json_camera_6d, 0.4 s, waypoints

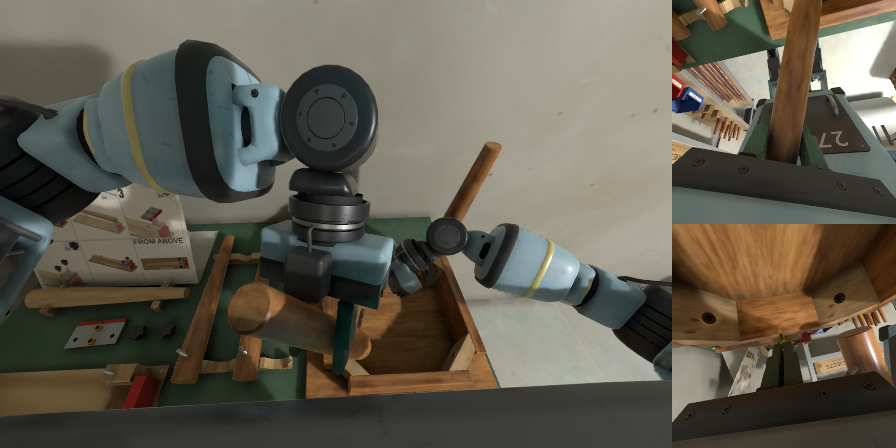R 45 139 508, -78 56 28, 27 70 -66, 3. L -17 125 239, -8 97 23, 93 16 -34, 36. Base. Camera 612, 0 -66 -75
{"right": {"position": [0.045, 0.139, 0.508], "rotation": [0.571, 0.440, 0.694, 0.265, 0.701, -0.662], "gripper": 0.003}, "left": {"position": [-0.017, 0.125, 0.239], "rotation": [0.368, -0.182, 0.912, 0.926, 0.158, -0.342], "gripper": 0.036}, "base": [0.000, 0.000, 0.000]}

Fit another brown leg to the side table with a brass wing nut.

{"right": {"position": [0.057, 0.188, 0.502], "rotation": [0.464, 0.288, 0.838, 0.598, 0.596, -0.536], "gripper": 0.000}, "left": {"position": [-0.041, 0.165, 0.239], "rotation": [0.459, 0.091, 0.884, 0.768, 0.459, -0.447], "gripper": 0.027}, "base": [0.000, 0.000, 0.000]}
